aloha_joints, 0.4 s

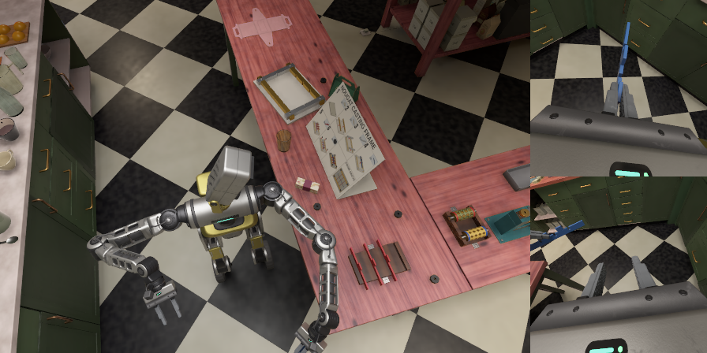R joints 64 85 -37 138 -111 66 45, 433 -269 1215, 83 18 -53, 21 -98 0, 46. L joints 86 33 -83 53 -57 54 -52, 670 142 1095, 40 -68 -61, -87 -50 0, 6. Torso joints 474. Base. Camera 687 69 2547, -48 9 -87, 25 97 -3
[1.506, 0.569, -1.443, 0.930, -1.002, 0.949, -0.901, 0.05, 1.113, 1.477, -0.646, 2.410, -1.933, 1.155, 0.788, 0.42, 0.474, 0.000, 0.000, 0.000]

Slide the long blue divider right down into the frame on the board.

[1.504, 0.572, -1.440, 0.930, -0.999, 0.951, -0.906, 0.00, 1.117, 1.460, -0.646, 2.408, -1.941, 1.172, 0.791, 0.42, 0.474, -0.013, 0.001, -0.069]
